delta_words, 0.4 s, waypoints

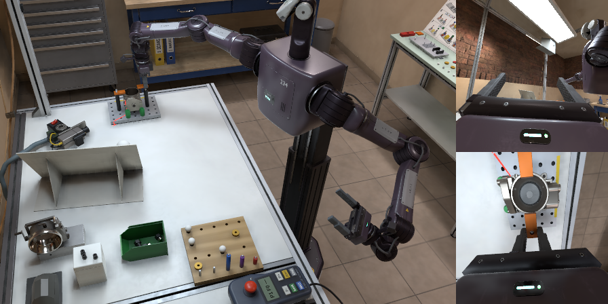R -372 1128 1805, 0 100 0, -30 0 95, 21. L 362 963 878, -76 -57 31, 38 0 93, 110. Base. Camera 1282, 2 65 76, 100 -3 0

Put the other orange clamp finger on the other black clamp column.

R down 10 tipaway 0 close 9 L right 0 B500500500
